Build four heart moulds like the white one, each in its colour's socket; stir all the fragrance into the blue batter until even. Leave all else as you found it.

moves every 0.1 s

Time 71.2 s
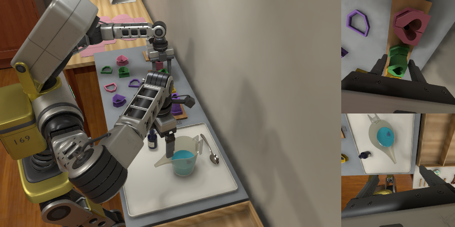C545 R496676397499600500546501411110e471619329 L493720539506598483596499528057e418670544

L499472500500499500500
L496463502500497500503
L481468509501490501500
L464480517502482501500e465490517
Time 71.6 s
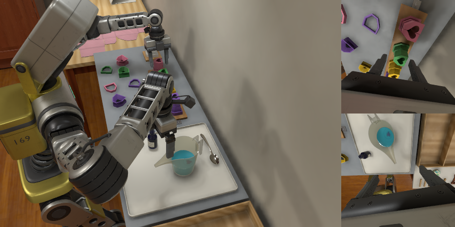C545 R496676397499600500546501411110e471619329 L489708541506599485594499535060e415665546

L455491522503478502500e452492518
L452497522503476502505e452498514
L451500522503475503500e451499511
L451502523502475503500
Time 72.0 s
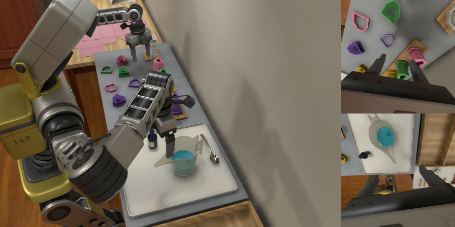C545 R496676397499600500546501411110e471620329 L469706550508599492576499565065e393663552

L450502523502475503500
L450502523502475503505
L450503522502475503500
L451503521501476504503
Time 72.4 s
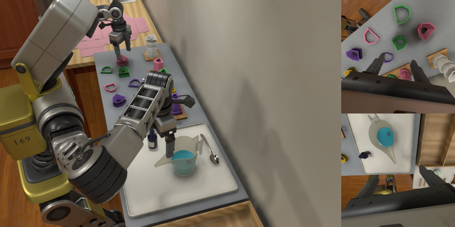C545 R496676397499600500546501411110e470620329 L444707561506600498542499591073e373663552

L452504521501477504500
L454506521501477503500
L458510519500479503500
L464513516500482503500
